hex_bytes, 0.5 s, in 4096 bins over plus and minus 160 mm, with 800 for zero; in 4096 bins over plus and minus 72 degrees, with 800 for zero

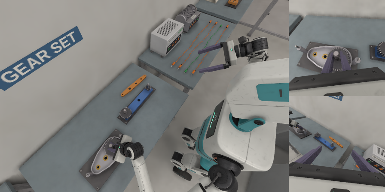R 323 559 552, -83 54 16, 13 -8 99, 128. L -205 828 125, -61 77 19, 29 0 96, 25. Base. Camera 922, -1 87 50, 100 1 0

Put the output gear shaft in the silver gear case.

8008008008008008000007927F8878800800800FFD800800800
